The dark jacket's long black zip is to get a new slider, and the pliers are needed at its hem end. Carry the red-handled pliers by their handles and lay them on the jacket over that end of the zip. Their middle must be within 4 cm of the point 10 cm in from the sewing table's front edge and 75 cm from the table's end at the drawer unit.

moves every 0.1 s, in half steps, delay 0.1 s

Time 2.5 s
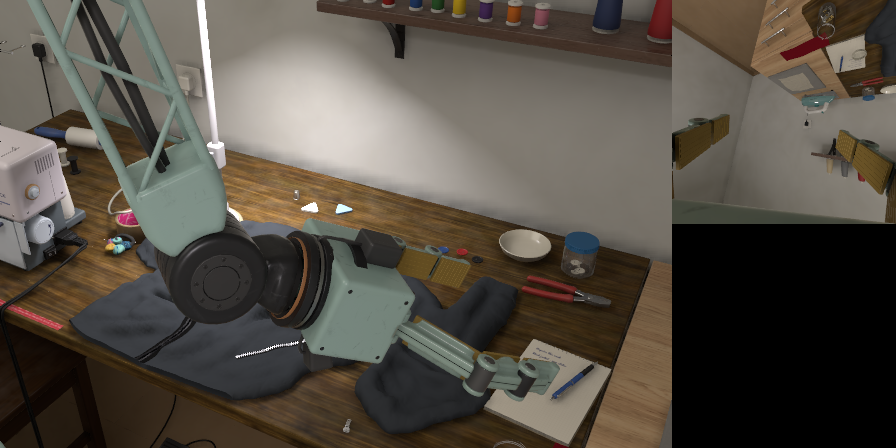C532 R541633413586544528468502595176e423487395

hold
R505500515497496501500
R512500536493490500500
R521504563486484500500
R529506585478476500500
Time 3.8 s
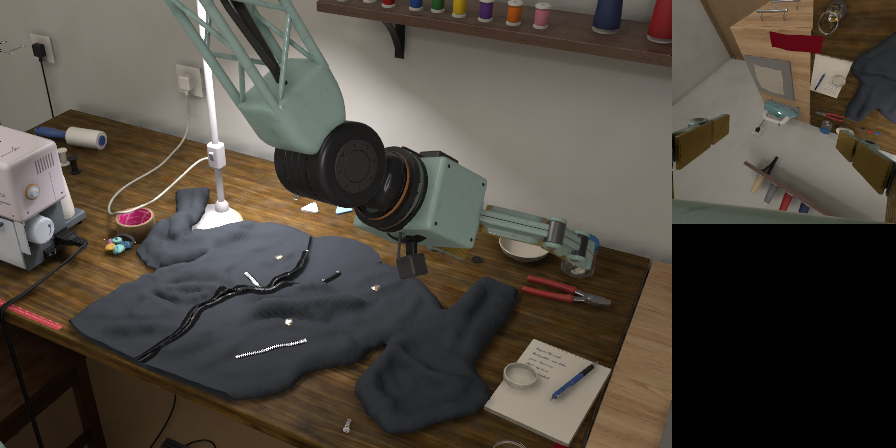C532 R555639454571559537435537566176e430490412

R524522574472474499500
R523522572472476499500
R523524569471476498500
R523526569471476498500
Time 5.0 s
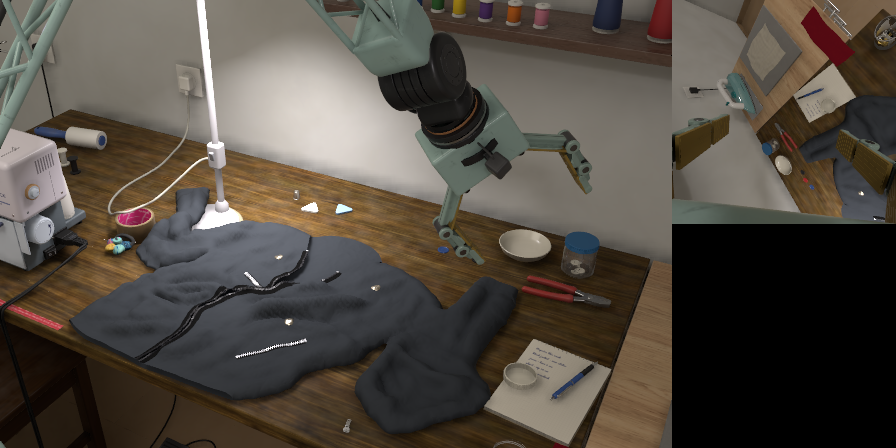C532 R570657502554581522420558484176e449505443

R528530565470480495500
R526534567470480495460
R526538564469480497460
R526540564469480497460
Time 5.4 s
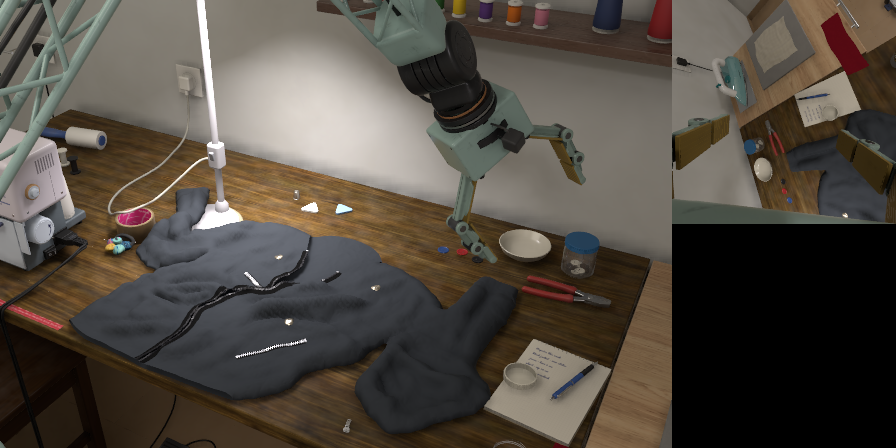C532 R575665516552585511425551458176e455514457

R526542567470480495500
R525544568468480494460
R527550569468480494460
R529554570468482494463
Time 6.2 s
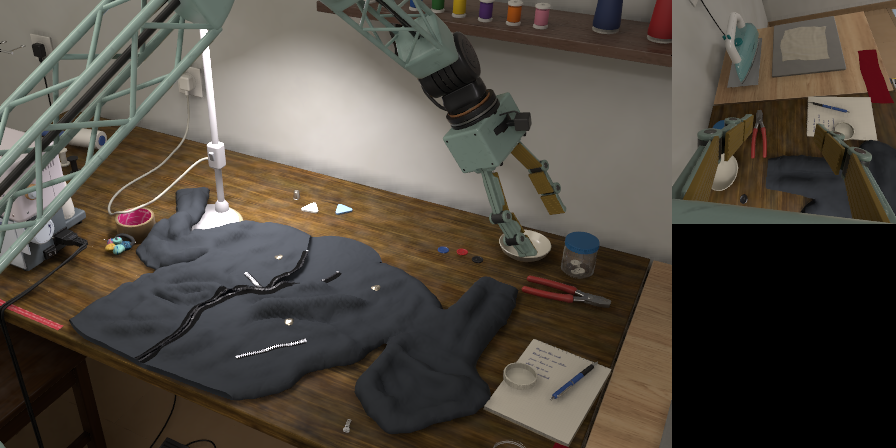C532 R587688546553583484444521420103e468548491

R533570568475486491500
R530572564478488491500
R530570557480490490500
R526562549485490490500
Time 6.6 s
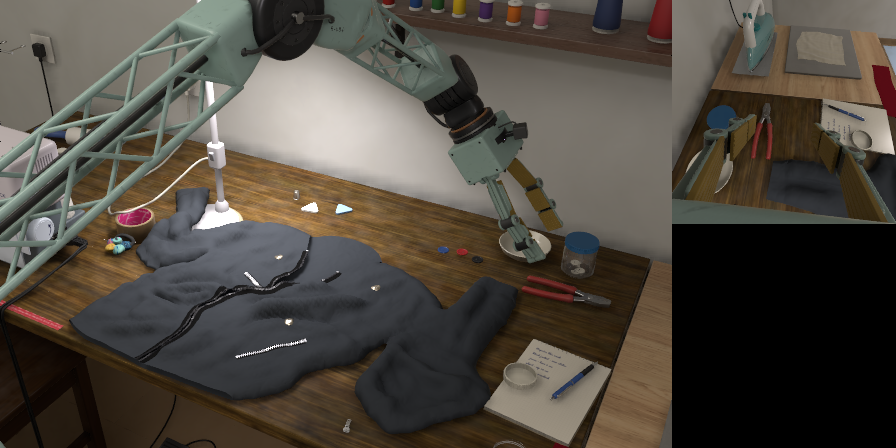C532 R593703560555579473451505413100e473576508

R521550537489492491500
R516534524494496491500
R512522515
R506508506
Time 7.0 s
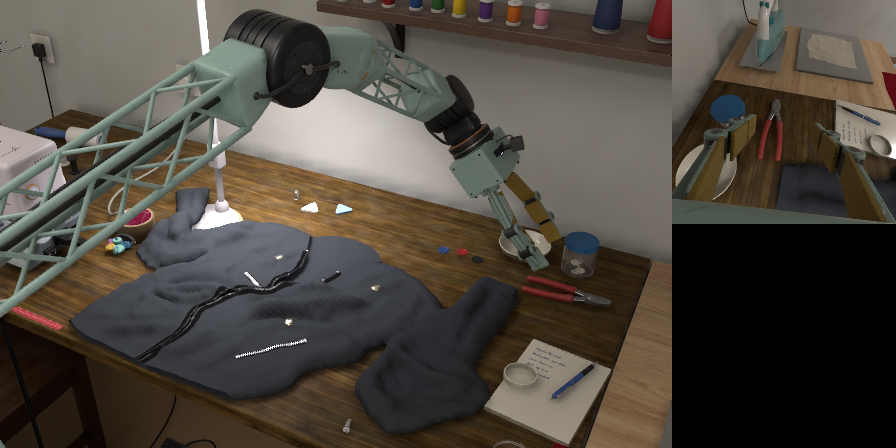C532 R597712567558575469454499411100e475596516

hold
R500502500501498498500
hold
R507504500501498498473
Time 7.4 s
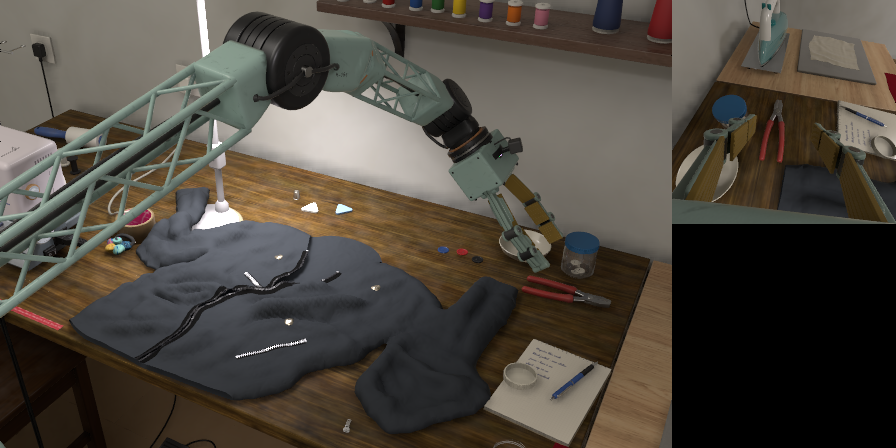C532 R597713568560574469455500411100e475597517

R522518500
R534540498
R544566497
R544576497
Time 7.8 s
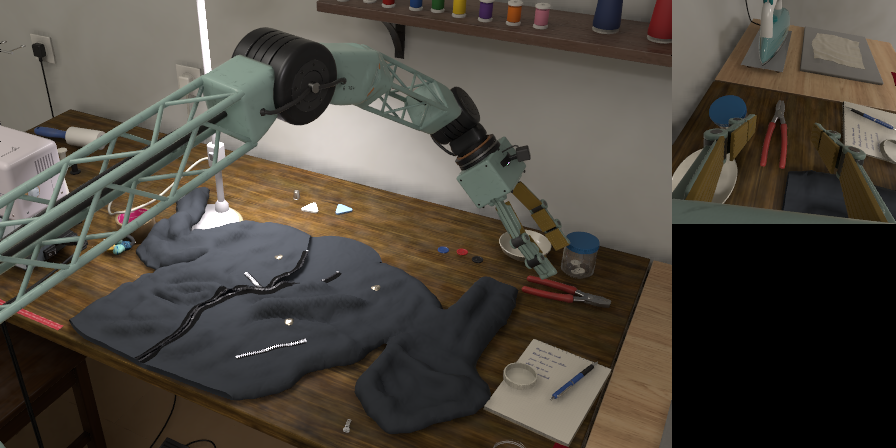C532 R602719568560574470455499411100e477603517

R534572495
R518556497500496496500
R509536501
R503522502502498497460
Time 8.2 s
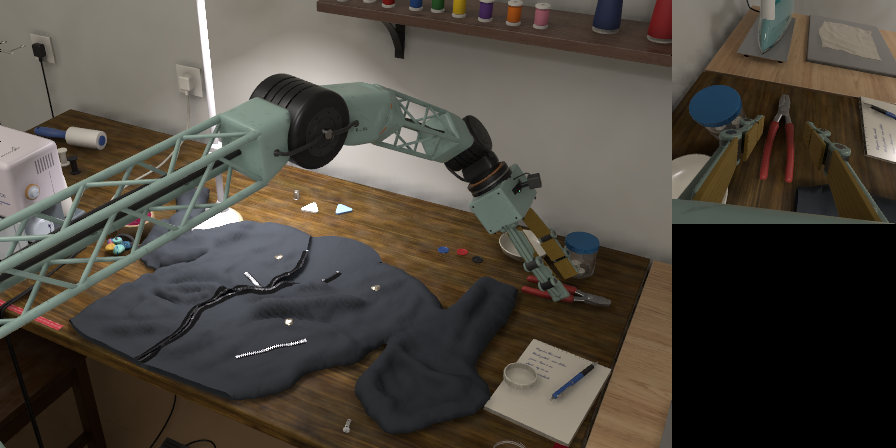C532 R608733567560574469455499410073e482621516

R500512500501498498460
R499506502500498500460
R500504500500500500460
R500504500500500500490
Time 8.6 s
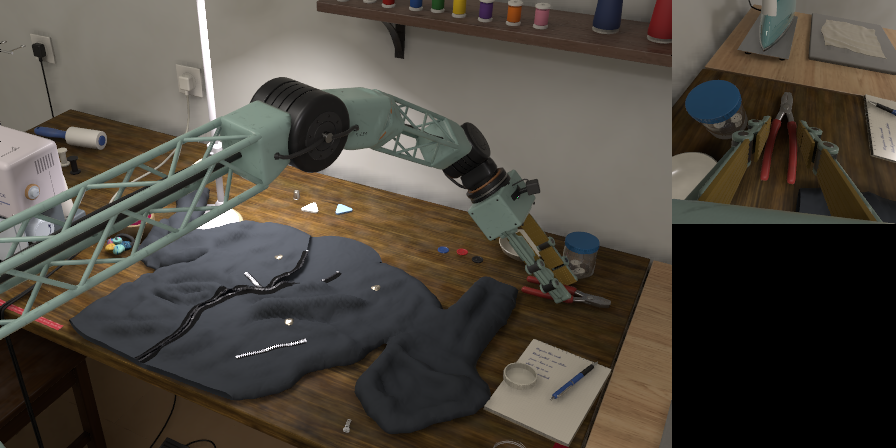C532 R608735567561574470456500410049e482622517

R500504500500500500490
R500504500500500500490
hold
hold
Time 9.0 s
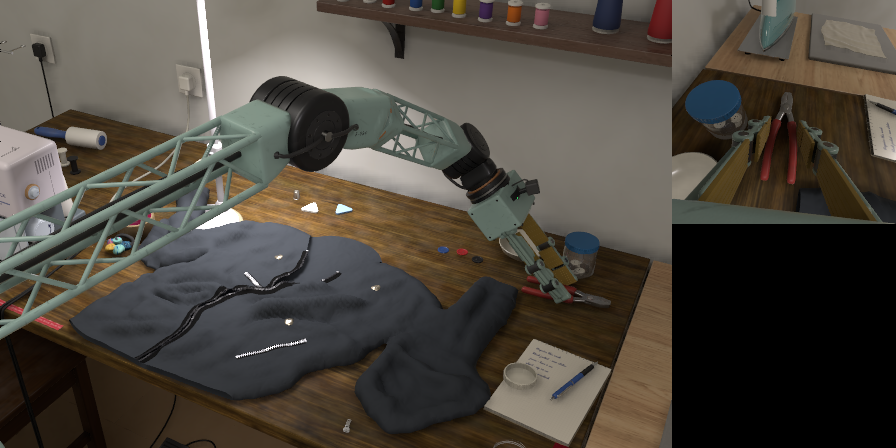C532 R608735567561573470456500410049e482622517

hold
R500494500
R500482500
R497456501
R493434500
R482422498
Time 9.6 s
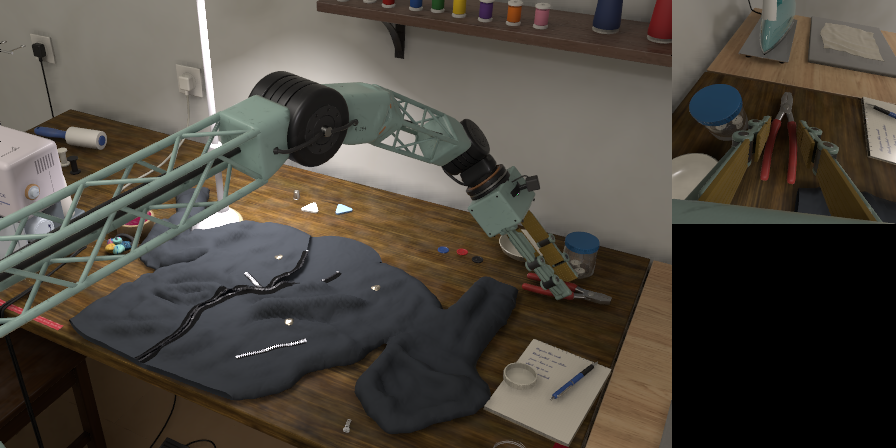C532 R608731567562573470456500410049e481618516

R475424494
R474442493
R479464496
R489486498
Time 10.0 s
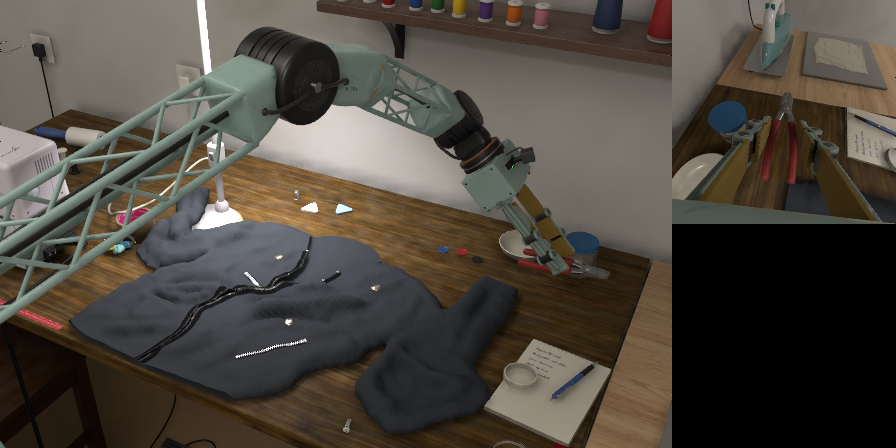C532 R604716566562573471457501410049e478601515

hold
hold
hold
R479492496500498500500
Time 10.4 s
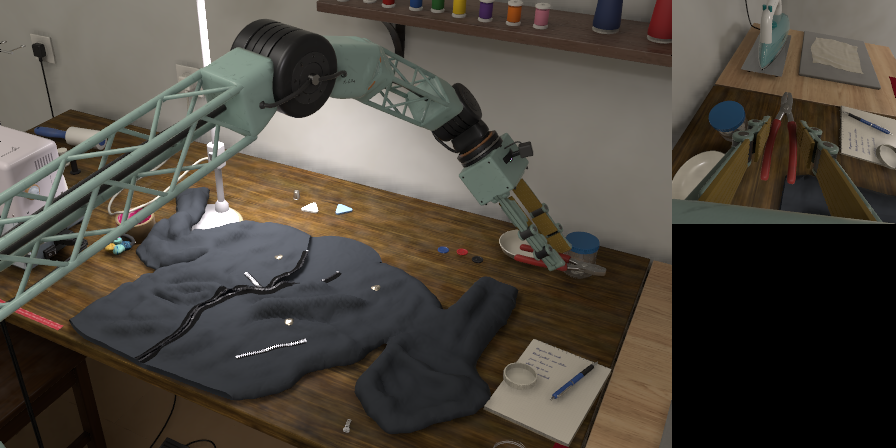C532 R602714566561574470456500410049e477600515

R452486493500496500500
R422476488500494500500
R404476484501492503500
R394474480500492504500
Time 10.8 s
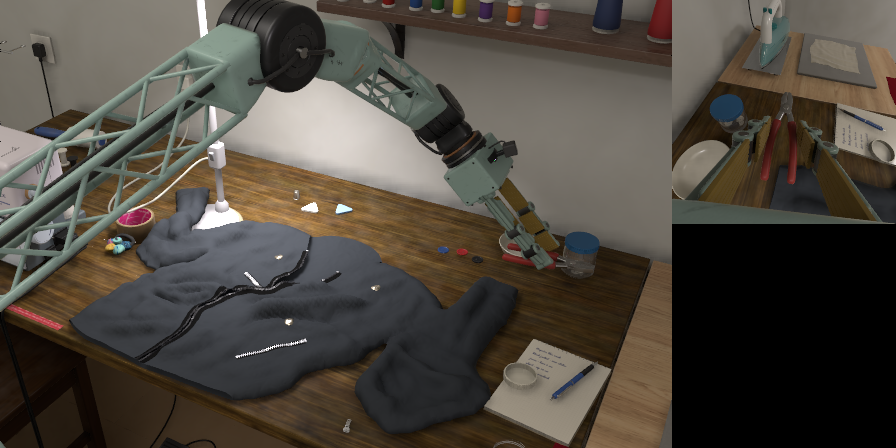C532 R593712565564572473460501409049e472587515

R392476479498492506500
R394480480496494507500
R394482480496494507500
R394484480497492505500
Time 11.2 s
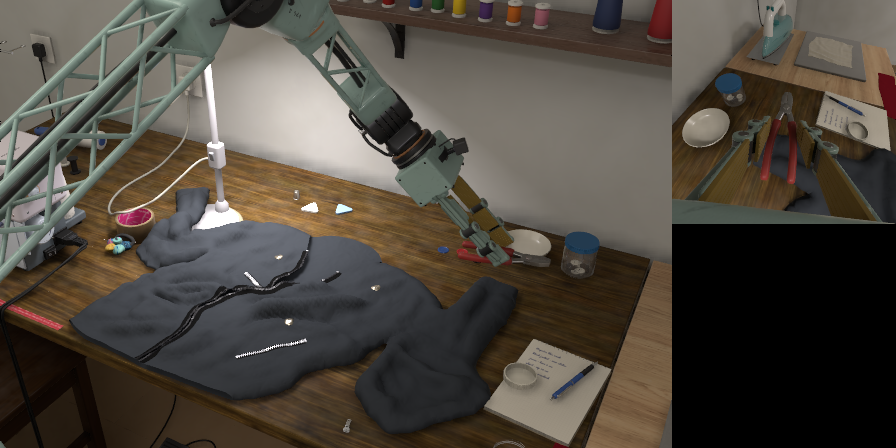C532 R573708562566572479468503405049e460564513

R394486480497490505500
R393488482497488505500
R394490480497490505500
R394490480498490503500
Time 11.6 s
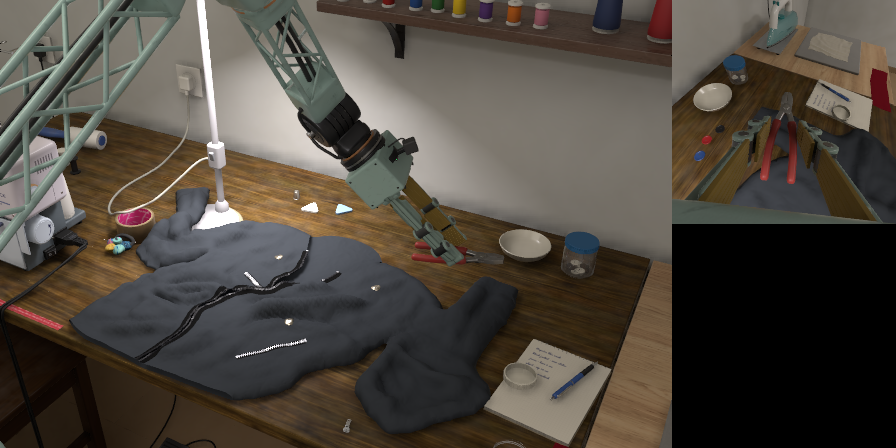C532 R547704557567573486478502402049e447549511

R394492480498488503500
R393494482496486502500
R393498482496488502500
R393500482495488504500
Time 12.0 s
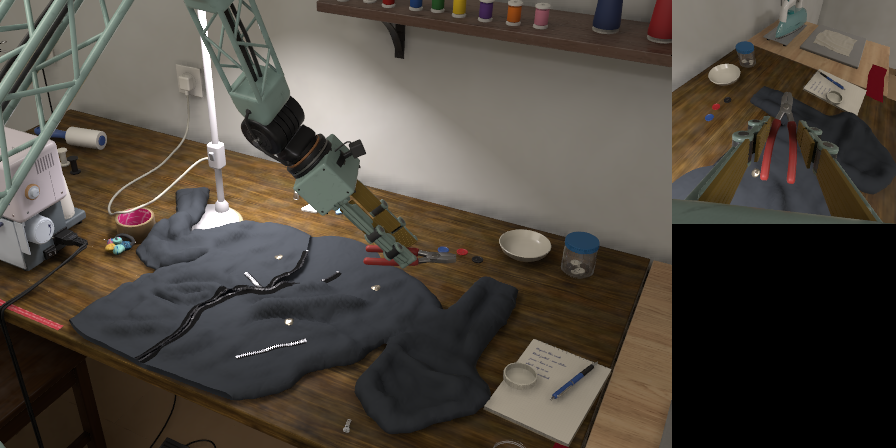C532 R523702554569573494490502401049e435538510

R393500482498486503500
R394500480498486503500
R395502483498486503500
R393504482496488502500
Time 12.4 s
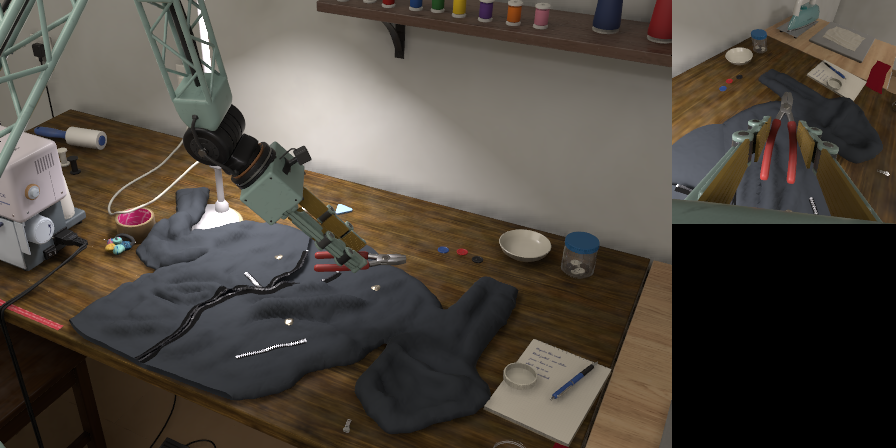C532 R500702550569573502502502400049e422531510

R393504482496486502500
R395506483498486503500
R396510481498486503500
R395512483499488502500
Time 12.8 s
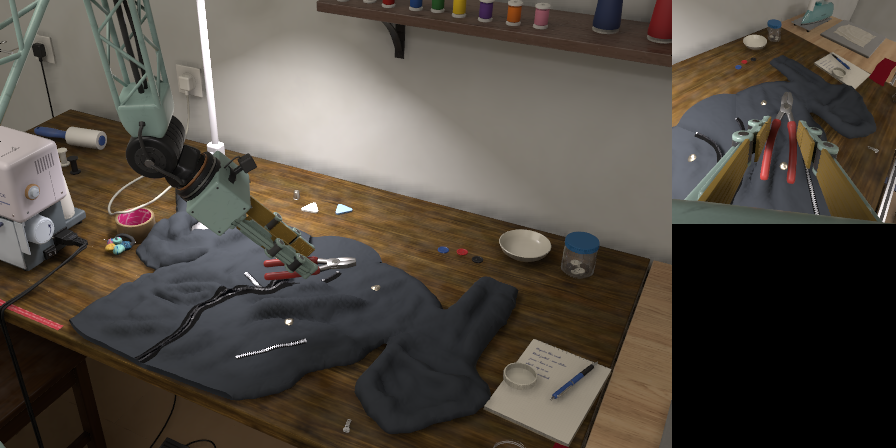C532 R476703546568573510513501401049e409527511

R394512485497488501500
R394514485497488501500
R395516483497488501500
R395520483499488502500
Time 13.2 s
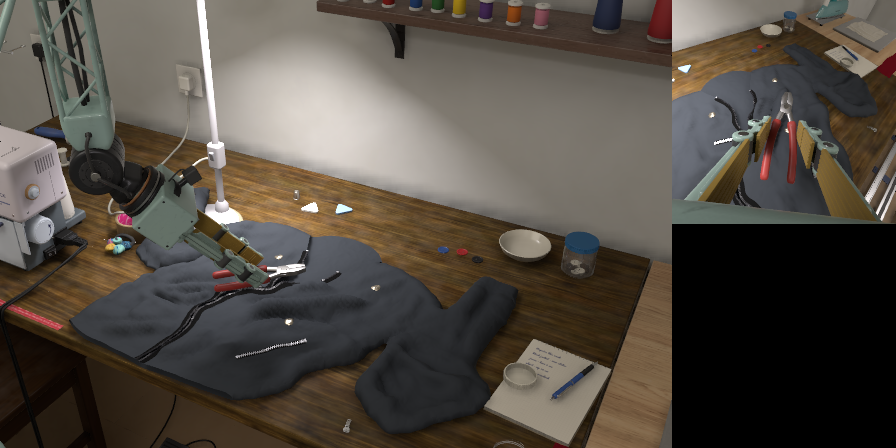C532 R453706542567573516523501403049e394527516

R396526484498488503500
R400534486498488503500
R404542487497490501500
R418552488497492501500
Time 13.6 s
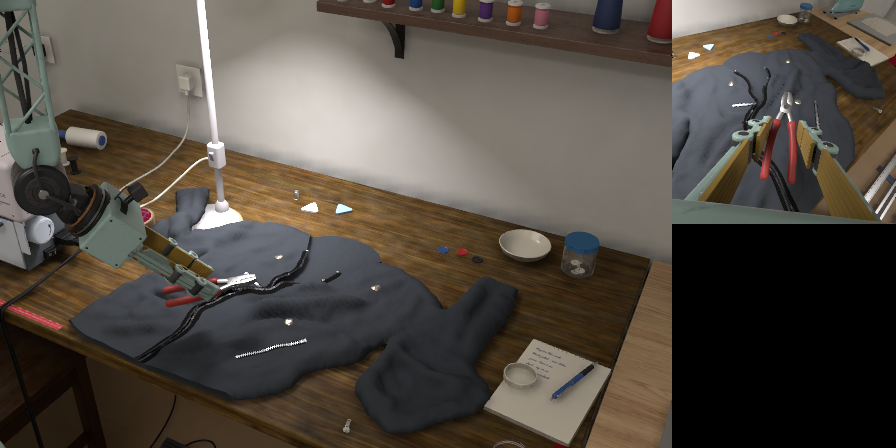C532 R430711538564573523532501405049e376531522

R433558490499494502500
R452560493
R467556496499498502500
R484546499
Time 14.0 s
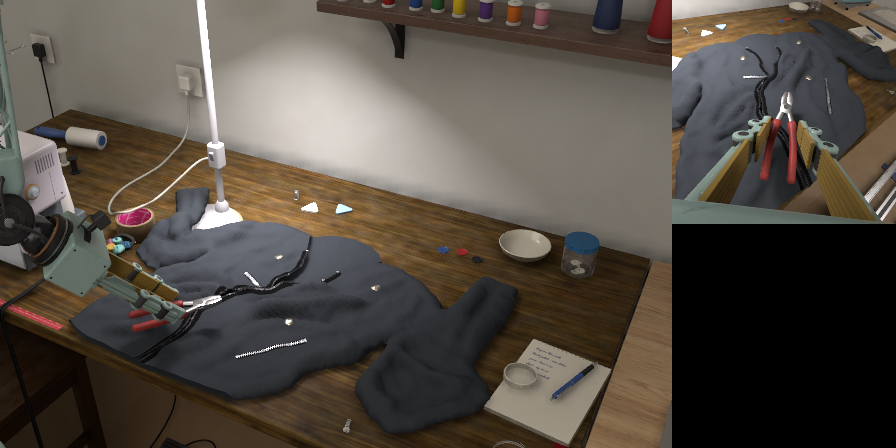C532 R415723536564573525537500407049e360545534

R491534499
R497526498
R498520499
R500510500
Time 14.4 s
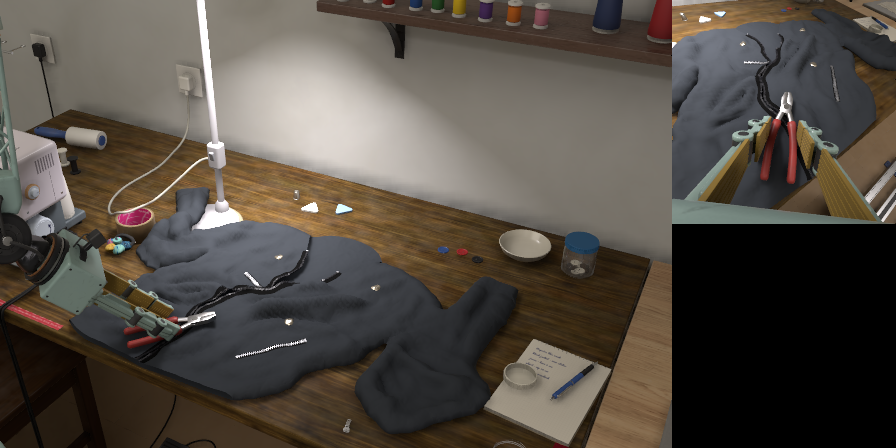C532 R413731536563573525537500407049e357554540

hold
hold
R500500500500500500540
R500498500500500500540
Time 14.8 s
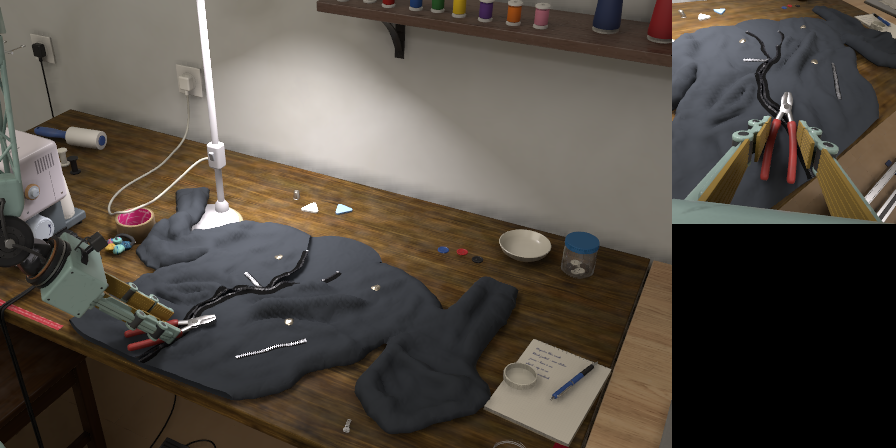C532 R413732536563573525537500407049e357555540

R500496500500500500540
R500494500500500500540
R501484503500500500540
R503470507500500500540
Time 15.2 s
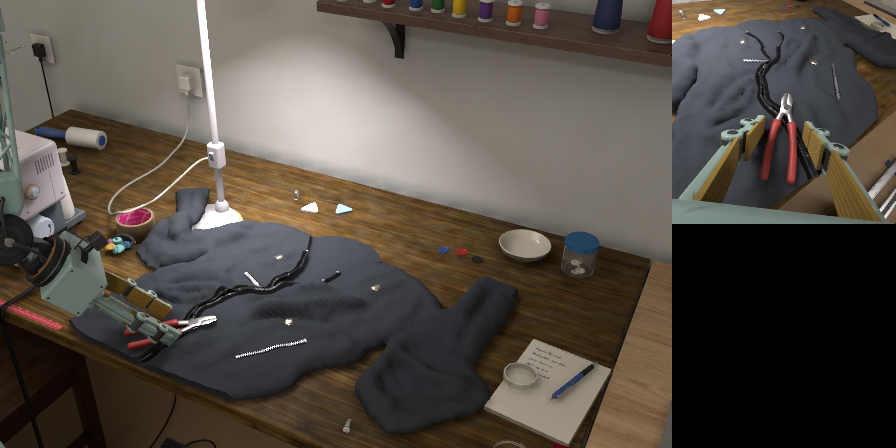C532 R413732536563574525537500407078e358554540

R504446512500500500529
R505424518
R506410520
R508410524
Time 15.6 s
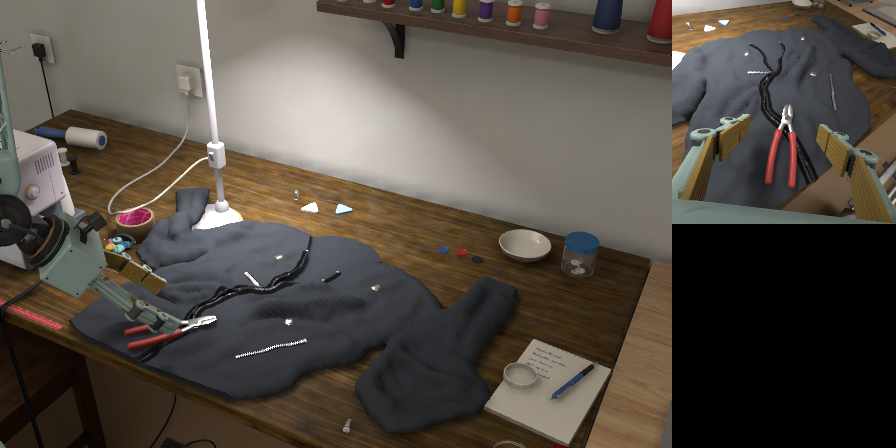C532 R413721538563574525537500407120e359541531

R508428521
R506450516
R504478509
R501494503
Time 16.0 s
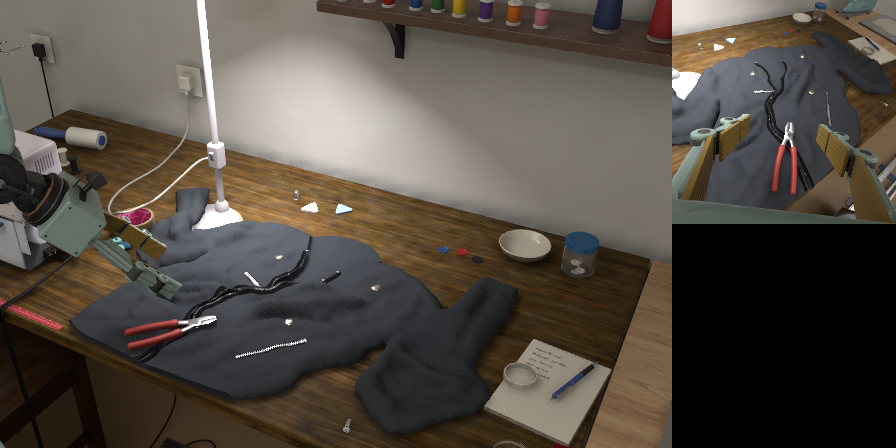C532 R415705543562574525537500407120e362524516

hold
hold
hold
hold
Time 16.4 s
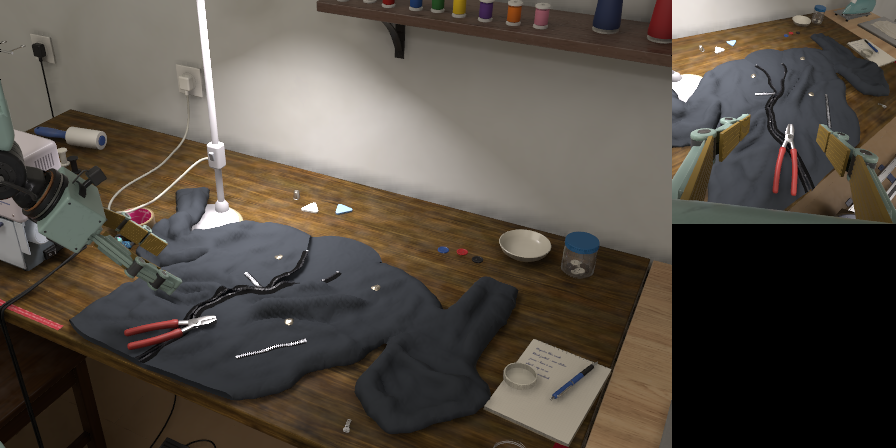C532 R415704543563574525537500407120e362524516

hold
hold
hold
hold
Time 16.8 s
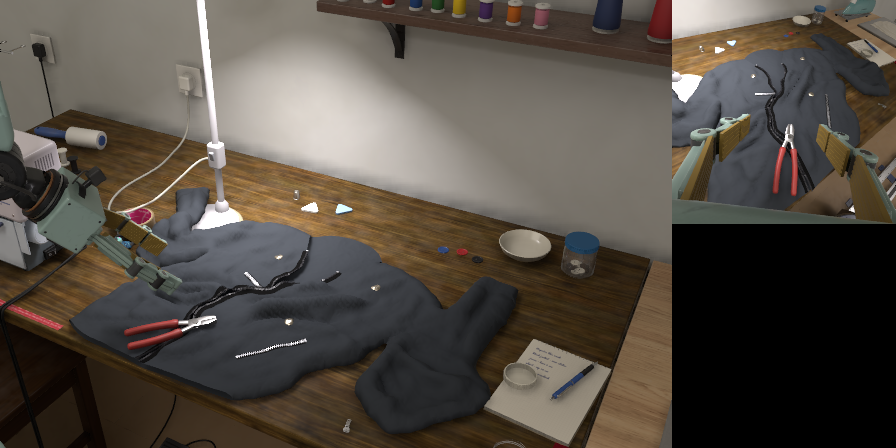C532 R415704543563574525537500407120e362524516

hold
hold
hold
hold
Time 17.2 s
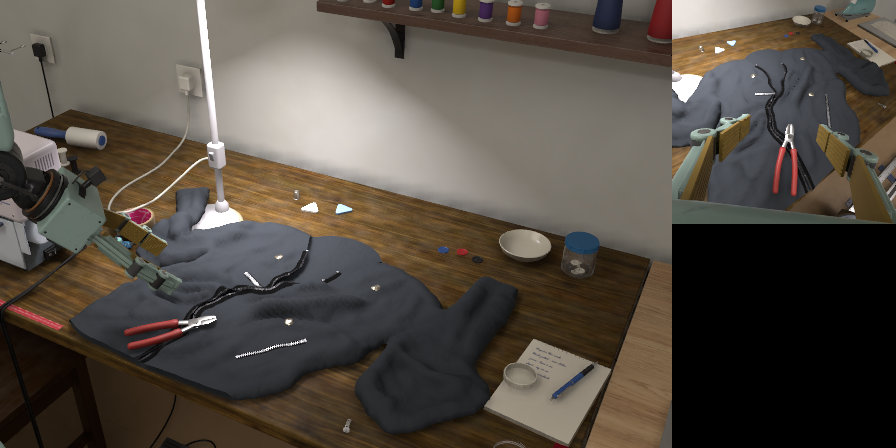C532 R415704543563574525537500407120e362524516

done
